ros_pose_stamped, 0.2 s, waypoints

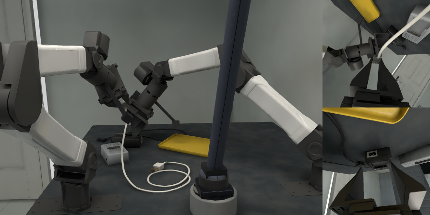R 443 148 49, 14 62 -77, -98 20 -2, 75. L 300 186 178, 82 -33 -46, 9 88 -46, 19. Camera -569 170 363, 97 -10 -22, -11 -99 -2
right_pose: {position: {x: 0.4431, y: 0.1485, z: 0.0491}, orientation: {x: -0.597, y: 0.728, z: 0.205, w: 0.266}}
right_gripper: {position: 0.0750}
left_pose: {position: {x: 0.2998, y: 0.1861, z: 0.1777}, orientation: {x: -0.073, y: 0.852, z: -0.233, w: 0.463}}
left_gripper: {position: 0.0191}

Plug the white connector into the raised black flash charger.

right_pose: {position: {x: 0.4361, y: 0.1429, z: 0.0485}, orientation: {x: -0.599, y: 0.734, z: 0.202, w: 0.248}}
left_pose: {position: {x: 0.2999, y: 0.1863, z: 0.1777}, orientation: {x: -0.073, y: 0.853, z: -0.227, w: 0.464}}
left_gripper: {position: 0.0142}
